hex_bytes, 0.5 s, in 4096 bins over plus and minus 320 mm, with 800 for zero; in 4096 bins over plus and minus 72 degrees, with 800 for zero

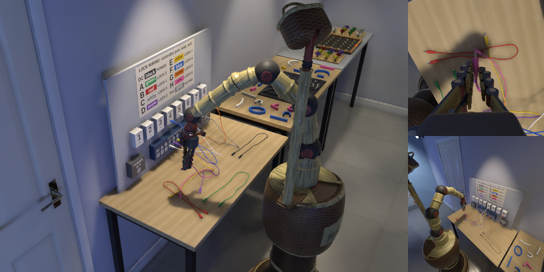R -77 1249 1691, -11 99 -8, -61 -1 79, 11. Base. Camera 1453, 1 54 84, 100 -1 0

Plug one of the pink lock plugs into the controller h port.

79A87B4857D584692DFF1800800800
